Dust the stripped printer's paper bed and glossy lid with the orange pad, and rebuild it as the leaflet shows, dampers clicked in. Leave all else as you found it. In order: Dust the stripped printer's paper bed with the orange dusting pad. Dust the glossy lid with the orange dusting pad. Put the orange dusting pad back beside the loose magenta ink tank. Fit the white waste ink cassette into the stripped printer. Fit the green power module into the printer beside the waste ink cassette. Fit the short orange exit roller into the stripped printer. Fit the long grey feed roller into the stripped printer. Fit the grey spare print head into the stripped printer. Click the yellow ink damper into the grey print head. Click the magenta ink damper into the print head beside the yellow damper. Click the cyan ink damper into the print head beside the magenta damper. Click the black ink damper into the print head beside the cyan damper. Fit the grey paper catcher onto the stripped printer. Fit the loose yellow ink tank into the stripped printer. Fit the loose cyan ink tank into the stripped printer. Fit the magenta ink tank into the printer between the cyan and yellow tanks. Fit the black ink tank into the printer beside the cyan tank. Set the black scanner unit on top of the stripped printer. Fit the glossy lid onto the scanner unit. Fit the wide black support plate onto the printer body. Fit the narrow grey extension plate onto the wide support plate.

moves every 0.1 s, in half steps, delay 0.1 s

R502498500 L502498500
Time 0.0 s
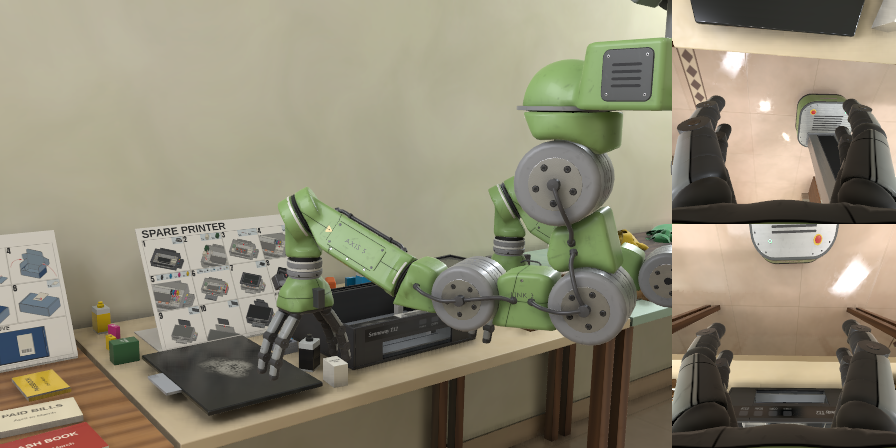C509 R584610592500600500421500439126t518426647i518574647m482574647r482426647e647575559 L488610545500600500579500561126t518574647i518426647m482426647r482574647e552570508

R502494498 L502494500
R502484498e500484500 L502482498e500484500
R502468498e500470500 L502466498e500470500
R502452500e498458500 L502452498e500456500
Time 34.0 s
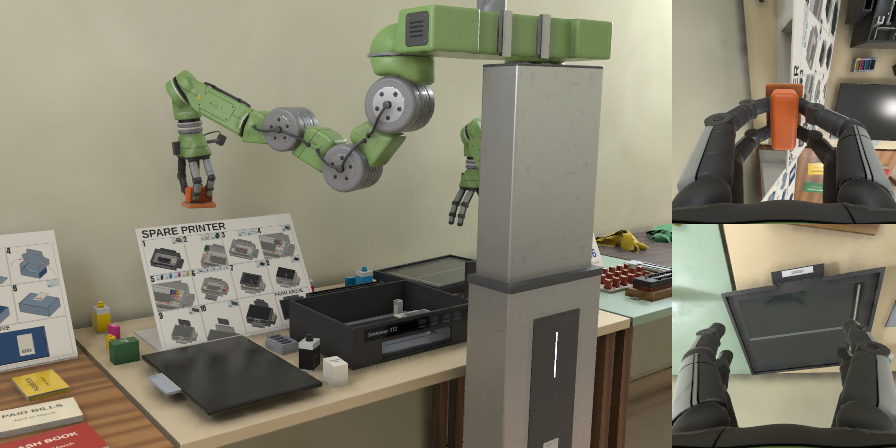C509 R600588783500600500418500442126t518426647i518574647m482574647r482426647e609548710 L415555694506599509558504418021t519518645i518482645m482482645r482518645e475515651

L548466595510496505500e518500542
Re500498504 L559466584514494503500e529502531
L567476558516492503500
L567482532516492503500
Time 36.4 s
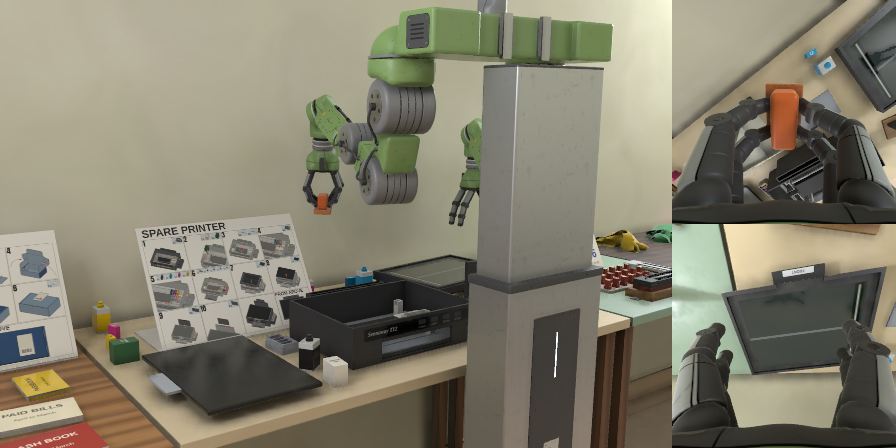C509 R600588783500600500418500442126t518426647i518574647m482574647r482426647e609548710 L490571753499598518600501500021t519518645i518482645m482482645r482518645e514525668

L522582518498486498500
L509584507
L500584498
L498586496
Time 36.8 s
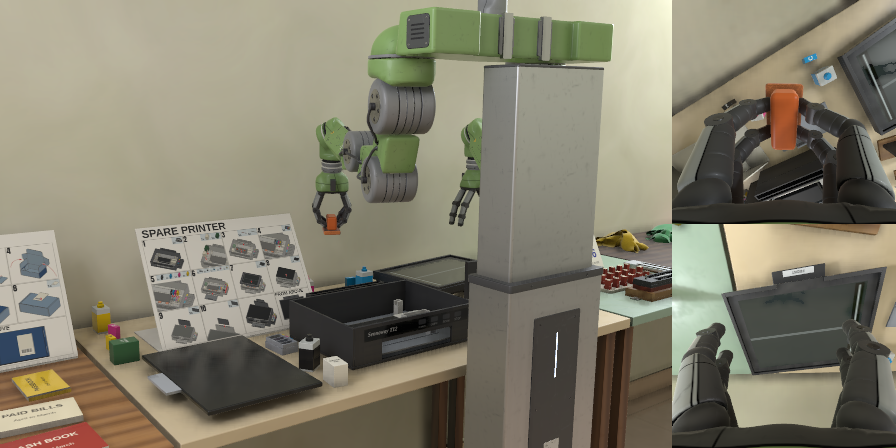C509 R601588783500600500418500442126t518426647i518574647m482574647r482426647e609548710 L494588757499599516600500509021t519518645i518482645m482482645r482518645e516530673

L498584496502500500500
L498584496
L498584496
L498584498
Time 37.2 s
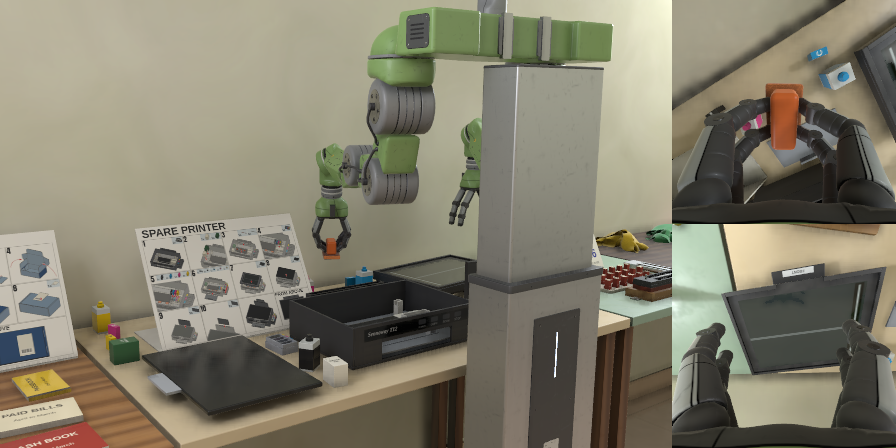C509 R600588783500600500418500442126t518426647i518574647m482574647r482426647e609548710 L494606757499599516600500509021t519518645i518482645m482482645r482518645e516538673

L500582498
L500580496
L500576496
L498564498
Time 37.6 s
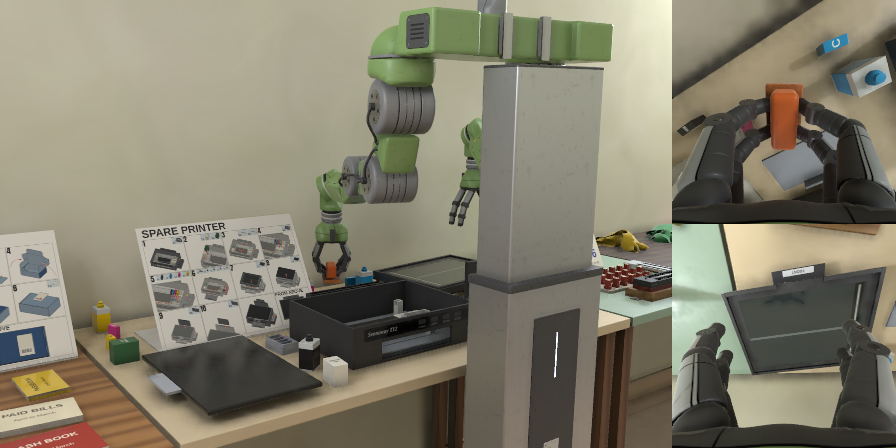C509 R600588783500600500418500442126t518426647i518574647m482574647r482426647e609548710 L494623757499599516600500509021t519518645i518482645m482482645r482518645e516544674

L498546498
L500530496
L500516496
L500506496
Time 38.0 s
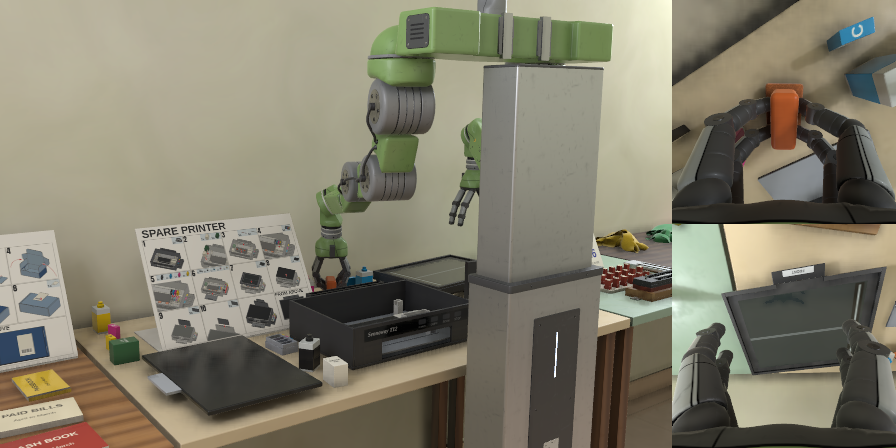C509 R600588783500600500418500442126t518426647i518574647m482574647r482426647e609548710 L494633757499599516600500509021t519518645i518482645m482482645r482518645e515548676

hold
L500500496
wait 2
Lt500482492i501529486m501528487r501473487
Lt500499500i500501500m500501500r500499500
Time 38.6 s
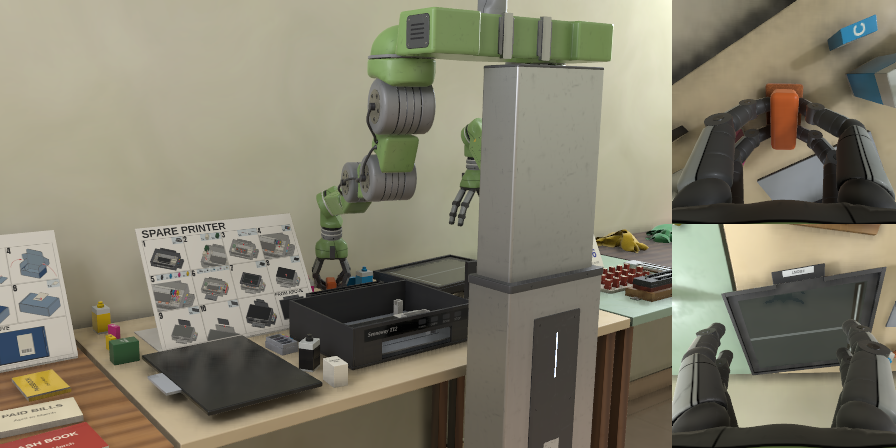C509 R600588783500600500418500442126t518426647i518574647m482574647r482426647e609548710 L494633757499599516600500509022t519519645i518481645m482481645r482519645e515548676

Lt500501500i500499500m500499500r500501500
Lt500501500i500499500m500499500
L500502498t500501500i500499500m500499500r500501500
Lt500502500i500499500m500499500r500501500
Lt500507500i500494500m500494500r500507500
Li500493500m500493500
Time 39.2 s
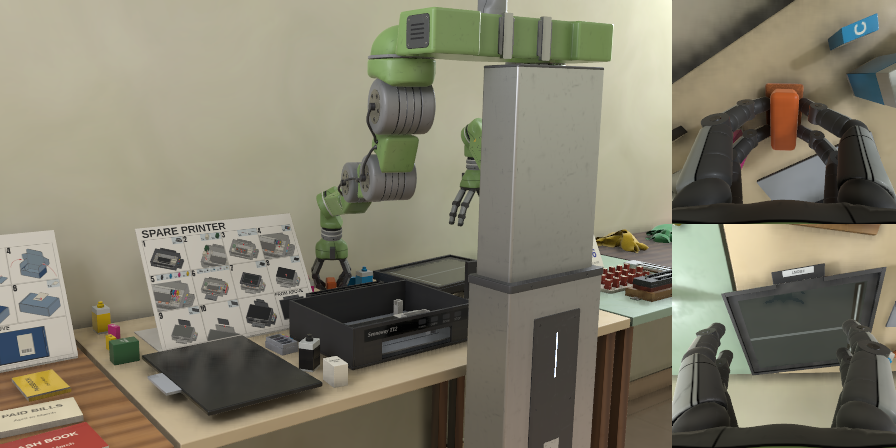C509 R600588783500600500418500442126t518426647i518574647m482574647r482426647e609548710 L494633757499599516600500509028t519522646i518478646m482478646r482522646e515548676

Lt500504501r500505501
Lm500497501
hold
hold
hold
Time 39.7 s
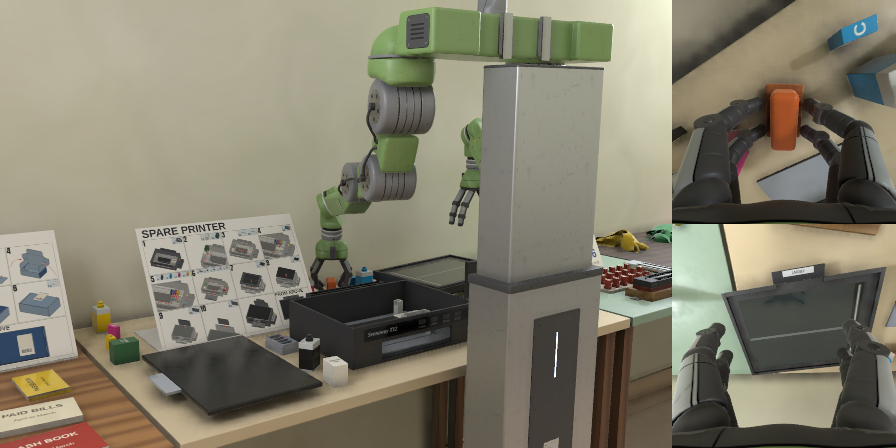C509 R600588783500600500418500442126t518426647i518574647m482574647r482426647e609548710 L494633757499599516600500509040t519528647i518471646m482471647r482528647e515548676

hold
L498498496
L496496496
hold
L498498496
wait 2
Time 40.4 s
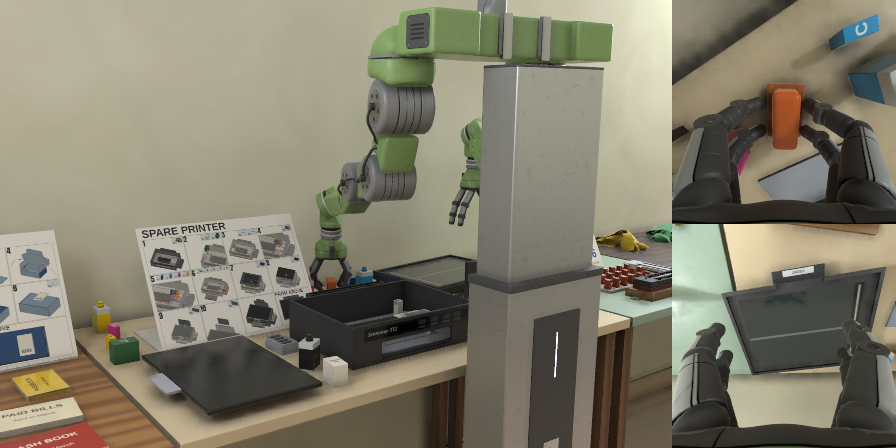C509 R600588783500600500418500442126t518426647i518574647m482574647r482426647e609548710 L494633757499599516600500509040t519528647i518471646m482471647r482528647e515548675

L500486496e501504494
L501468492e503508488
L501440490e503502484
L501414492
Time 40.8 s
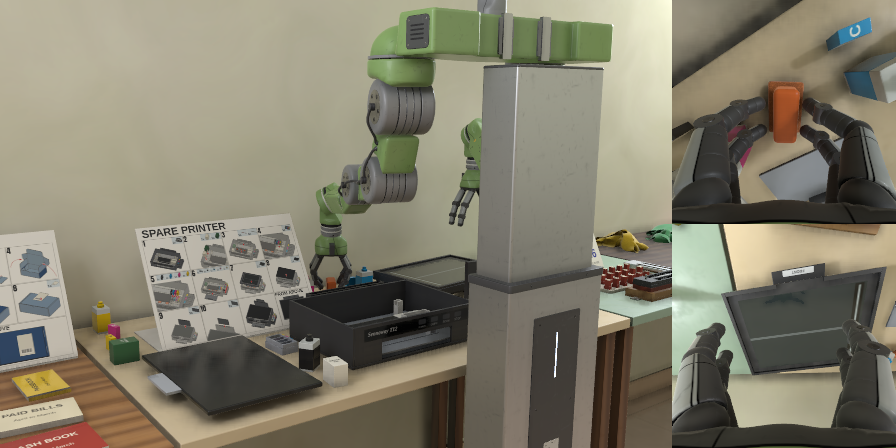C509 R600588783500600500418500442126t518426647i518574647m482574647r482426647e609548710 L494627756498599516600500509040t519528647i518471646m482471647r482528647e516549673

L501396494
L500388496
L500382498
L500380498e497456506
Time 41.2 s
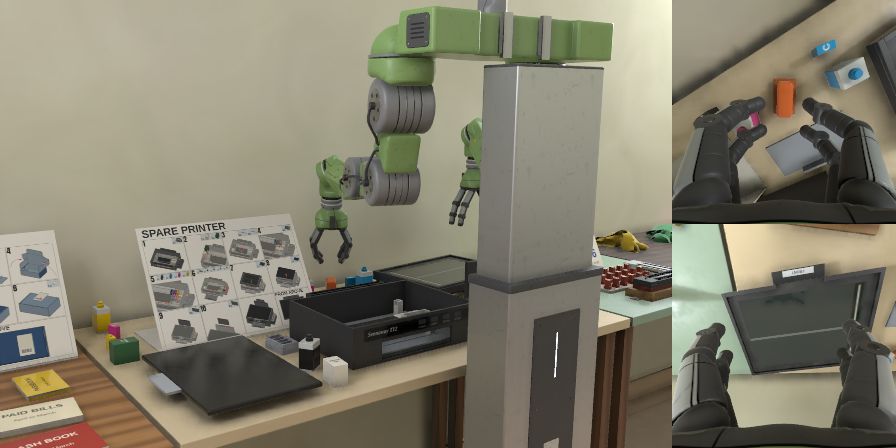C509 R601588783500600500418500442126t518426647i518574647m482574647r482426647e609548710 L494605756498599517600500509040t519528647i518471646m482471647r482528647e517542671

L500382498e497460510
L500384498
L500398498
L498414496e495460514
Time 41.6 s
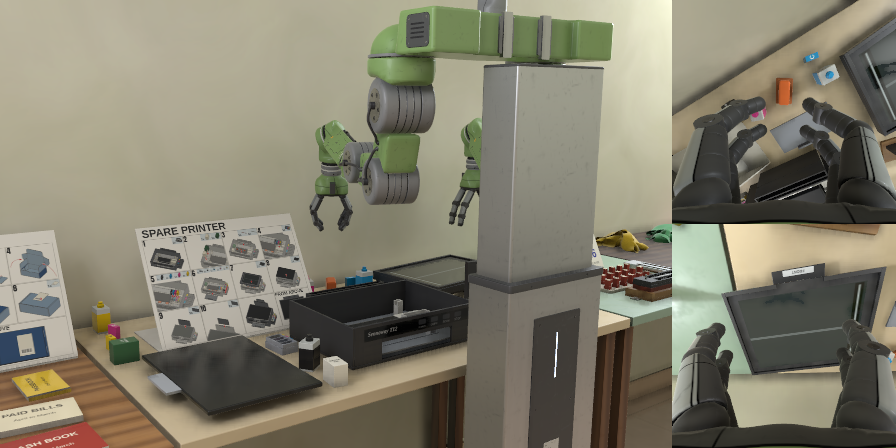C509 R600588783500600500418500442126t518426647i518574647m482574647r482426647e609548710 L494582756498599517600500509040t519528647i518471646m482471647r482528647e516533672

L500442496e495478512
L498462498e497488510
L500480498
L498488496
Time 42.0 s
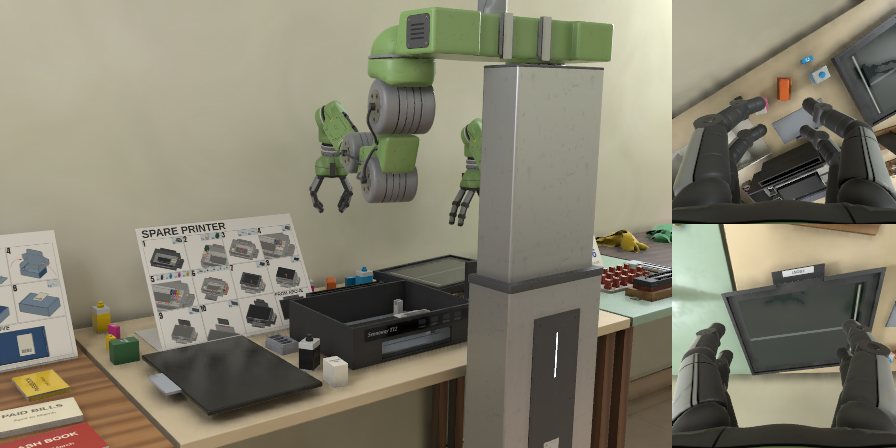C509 R600588783500600500418500442126t518426647i518574647m482574647r482426647e609548710 L494574756498599517600500509040t519528647i518471646m482471647r482528647e516531673

hold
hold
hold
B499502500
L500498498 B495507500
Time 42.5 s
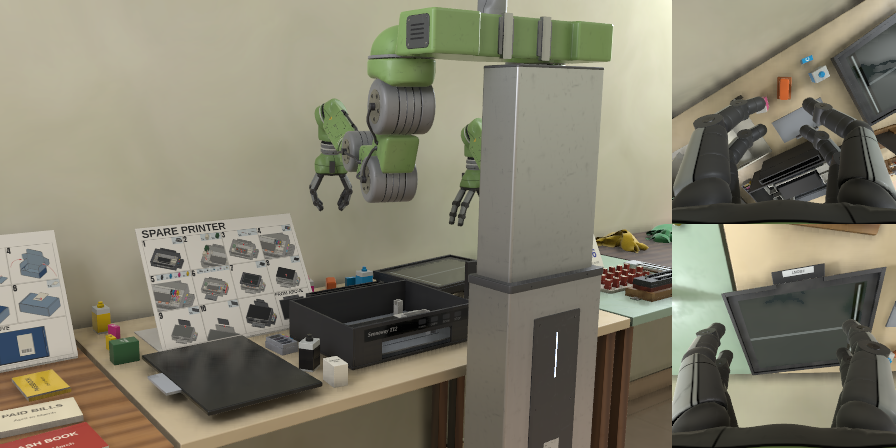C509 R600588783500600500418500442126t518426647i518574647m482574647r482426647e609548710 L494573756499599516600500509040t519528647i518471646m482471647r482528647e516530673

B488516500
B481525500
B475534500
B470541499
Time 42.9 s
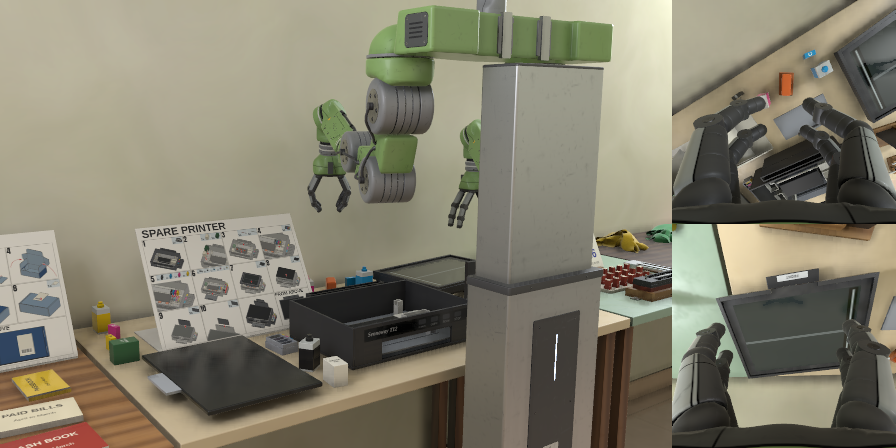C509 R598589776500600499418500442126t518426647i518574647m482574647r482426647e605548699 L491573749498599516600500509040t519528647i518471646m482471647r482528647e512530662

B465548499
B462552499
B459555500
B458557500
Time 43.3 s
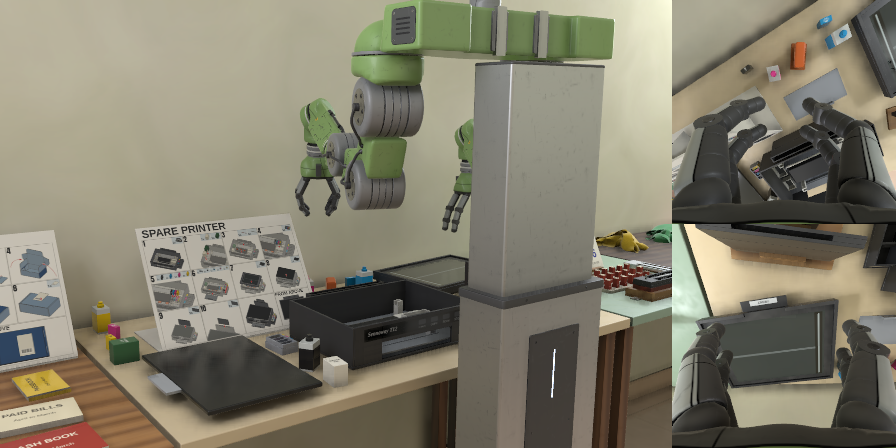C509 R590588751500600500418500442126t518426647i518574647m482574647r482426647e597548675 L483573724499599516600500509040t519528647i518471646m482471647r482528647e504530638

B458558500
B458557499
B459555499
B462551500
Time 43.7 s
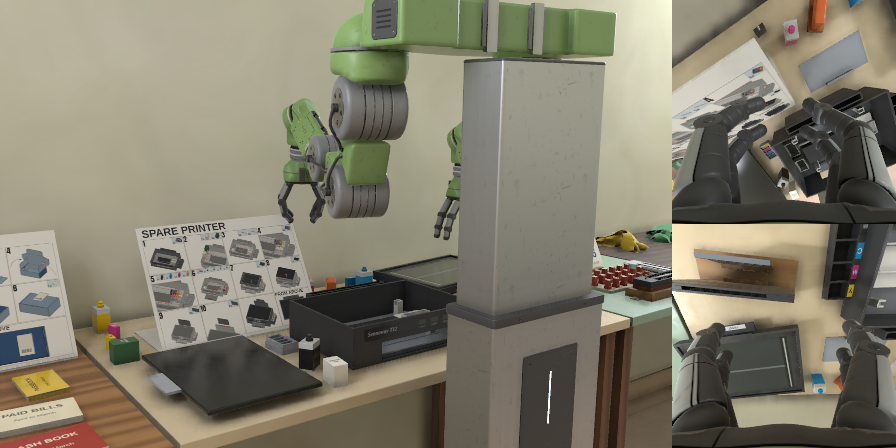C509 R581588724500600500418500443126t518426647i518574647m482574647r482426647e588548647 L474573697499599516600500508040t519528647i518471646m482471647r482528647e495530611

B466547500
B470541500
B475534499
B481525499
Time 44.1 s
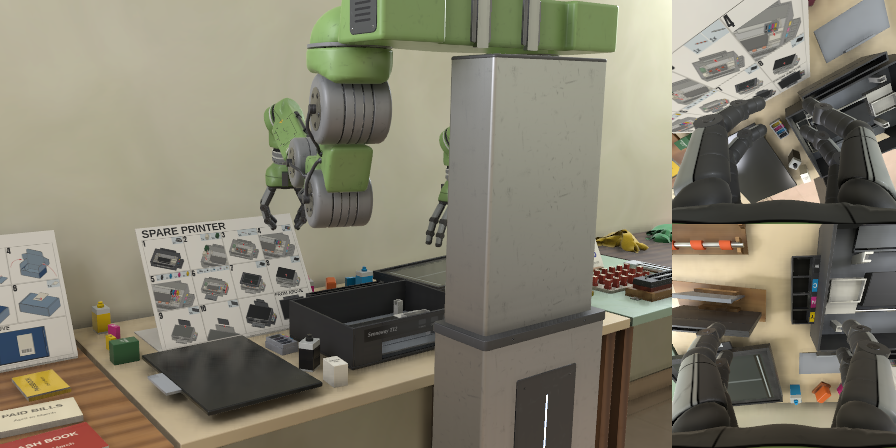C509 R573588702500600500418500443126t518426647i518574647m482574647r482426647e581548627 L467573675499599517600500508040t519528647i518471646m482471647r482528647e488530591

B488517500
hold
hold
hold
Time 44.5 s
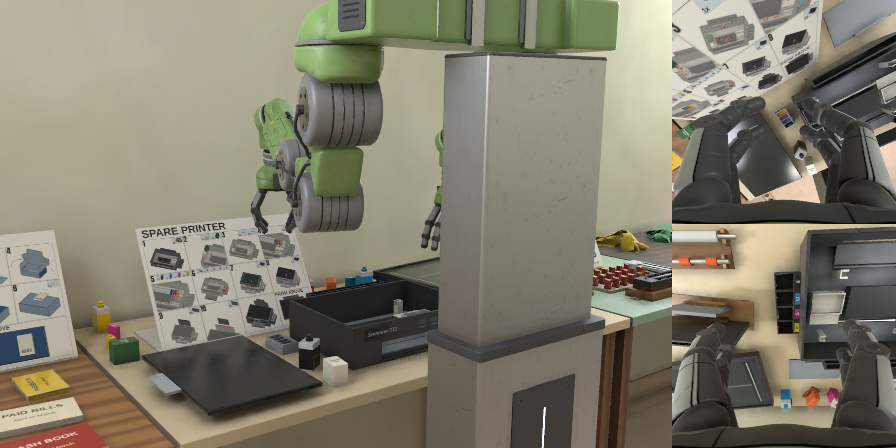C509 R571587694500600500418500443126t518426647i518574647m482574647r482426647e579548622 L464573667499599517600500508040t519528647i518471646m482471647r482528647e486530586

hold
hold
hold
hold
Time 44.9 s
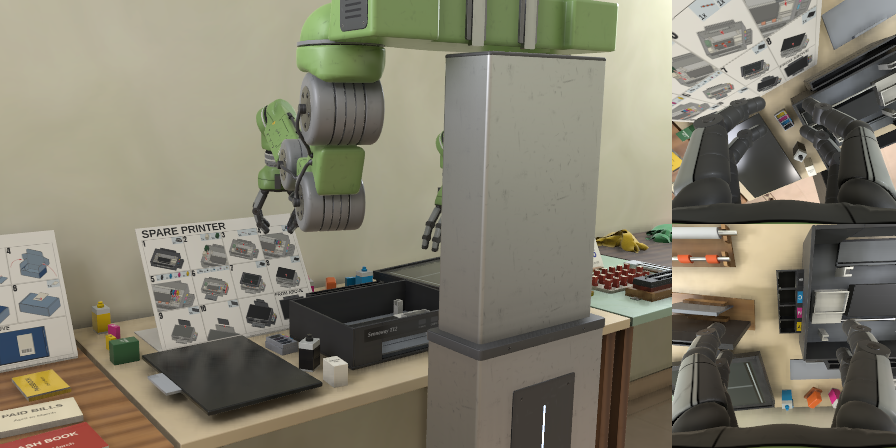C509 R572588696500600499418500443126t518426647i518574647m482574647r482426647e580548622 L465573669499599516600500508040t519528647i518471646m482471647r482528647e487530586

hold
hold
hold
hold
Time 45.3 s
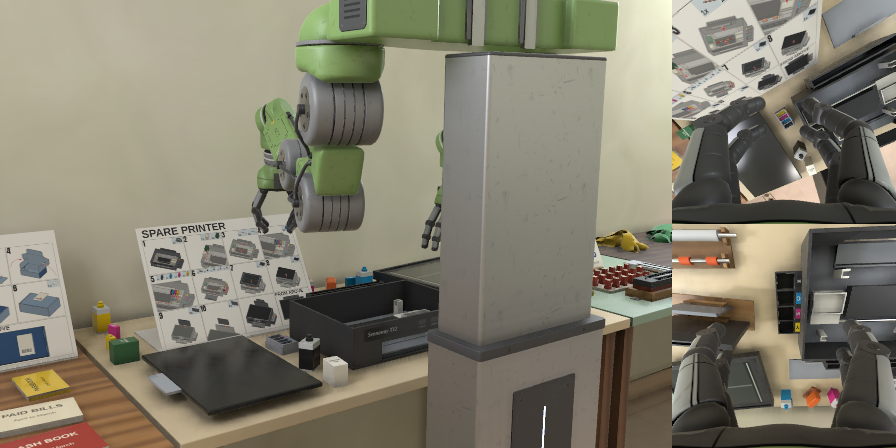C509 R571588695500600500418500443126t518426647i518574647m482574647r482426647e580548622 L465573668499599516600500508040t519528647i518471646m482471647r482528647e486530586

L503502488500504500500t500505500i500496501m500496500r500504500
L508508477500508502500t500510500i500490501m500491500r500510500
L514520459498516502500t500512500i500488500m500488500r500512500
L521528444496522504500
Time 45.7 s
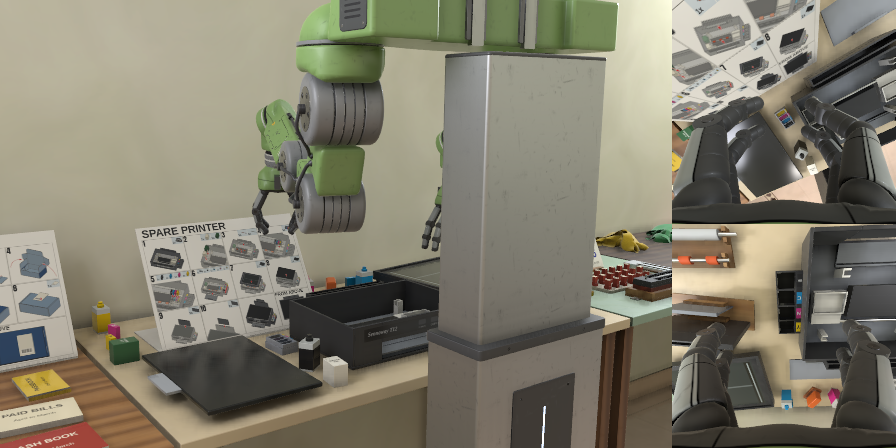C509 R572588696500600500418500443126t518426647i518574647m482574647r482426647e580548622 L466574666498599516600501505053t519535647i518465647m482466647r482534647e488532583

L529540428496530504500
L534546419494534503500
Re500498502 L536550413494538503500e525552430
L536548411494538503500r500501500
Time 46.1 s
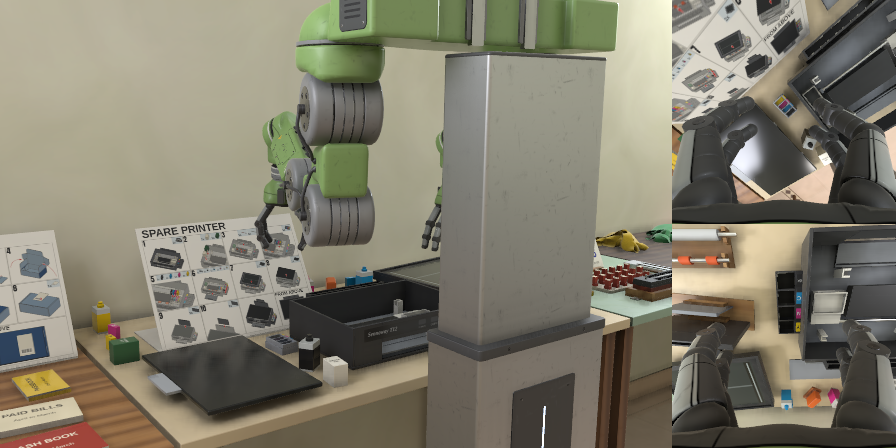C509 R572588696500600500418500443126t518426647i518574647m482574647r482426647e580548622 L472582652499599513599503483066t519541647i518459646m482459647r482540647e492541569

L536550411492538503500
L536548411492538503500
L536552411492540503500
L536552413494538501500
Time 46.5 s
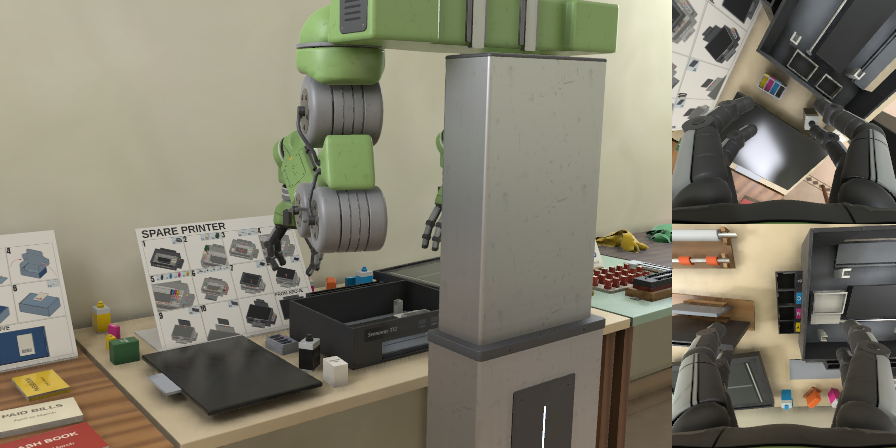C509 R572588696500600500418500443126t518426647i518574647m482574647r482426647e580548622 L479592634499600510590505457066t519541647i518459646m482459647r482541647e497549553

L536550413492538501500
L536550413492538501500
L536550413492538501500
L536550413494538499500
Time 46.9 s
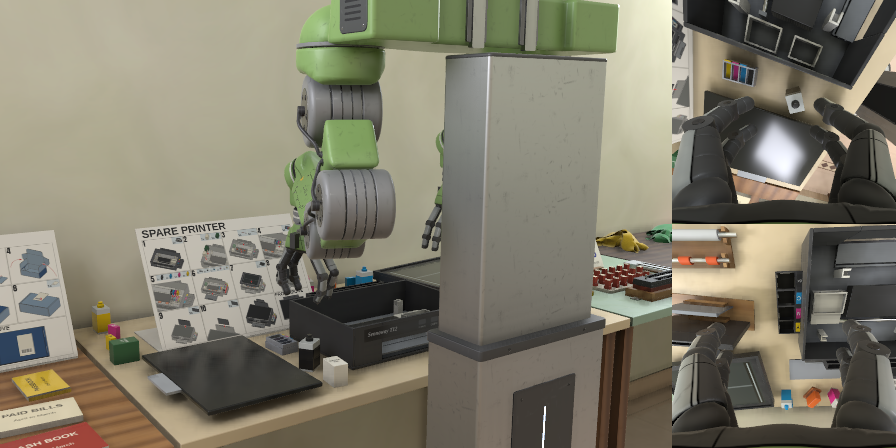C509 R572588695500600500418500443126t518426647i518574647m482574647r482426647e580548622 L485601619499600506578505437066t519541647i518459646m482459647r482541647e501554541

L534548415494538499500
L534546419494534499500
L526538432494528499500
L521528450496522500500
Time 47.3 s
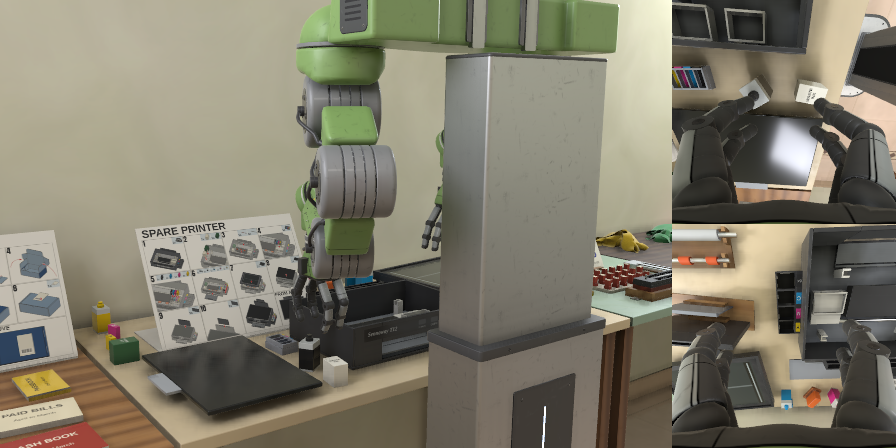C509 R572588695500600500418500443126t518426647i518574647m482574647r482426647e580548622 L493612600500600502557502418066t519541647i518459646m482459647r482541647e504558521

L513518467498516500500
L508512477498510500500
L505506486
L503504492
